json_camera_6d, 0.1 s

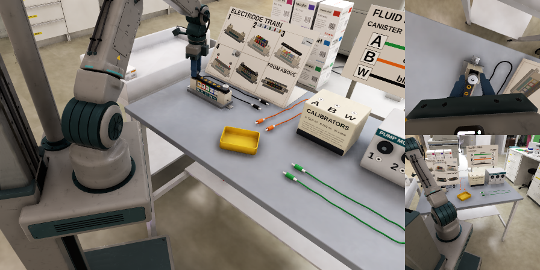R -26 -255 1204, -4 78 62, 35 -57 74, 34. Base. Camera 637, 4 -78 -62
{"arm": {"position": [-0.026, -0.255, 1.204], "rotation": [-0.937, -0.243, 0.249, 0.346, -0.574, 0.742], "gripper": 0.034}, "base": [0.000, 0.000, 0.000]}

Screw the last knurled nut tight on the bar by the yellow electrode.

{"arm": {"position": [-0.026, -0.255, 1.203], "rotation": [-0.989, 0.060, -0.136, -0.144, -0.626, 0.766], "gripper": 0.034}, "base": [0.000, 0.000, 0.000]}
